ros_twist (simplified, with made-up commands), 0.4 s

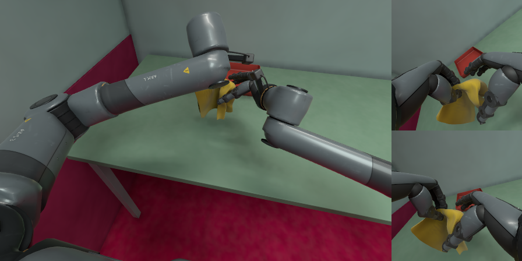R 615 22 186, 24 79 -57, 97 -24 7, 96, tips 16 -10 123, 29 103 124, 6 103 125, -18 103 121. L 625 61 208, 13 0 -99, -99 -1 -13, 1, tips 16 -39 122, 24 -55 124, 6 -57 125, -13 -51 121. Base. Head 13 49. Camera 127 17 533, 64 14 -75, 22 -98 0

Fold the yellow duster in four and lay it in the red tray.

right_twist: {linear: {x: 0.001, y: 0.003, z: -0.001}, angular: {x: 0.00, y: 0.00, z: 0.01}}
right_gripper: {position: 0.087}
right_thumb: {thumb_x: 0.000, thumb_y: 0.016, thumb_z: 0.002}
right_index: {index_x: -0.001, index_y: -0.016, index_z: 0.003}
right_middle: {middle_x: 0.000, middle_y: -0.012, middle_z: 0.000}
right_ring: {ring_x: 0.001, ring_y: -0.012, ring_z: 0.000}
left_twist: {linear: {x: 0.000, y: 0.000, z: 0.000}, angular: {x: 0.00, y: 0.00, z: 0.00}}
left_gripper: {position: 0.000}
left_thumb: {thumb_x: 0.000, thumb_y: 0.000, thumb_z: 0.000}
left_index: {index_x: 0.000, index_y: 0.000, index_z: 0.000}
left_middle: {middle_x: 0.000, middle_y: 0.000, middle_z: 0.000}
left_ring: {ring_x: 0.000, ring_y: 0.000, ring_z: 0.000}
cmd_vel: {linear: {x: 0.000, y: 0.000}, angular: {z: 0.000}}
head: {pan: 0.00, tilt: 0.00}
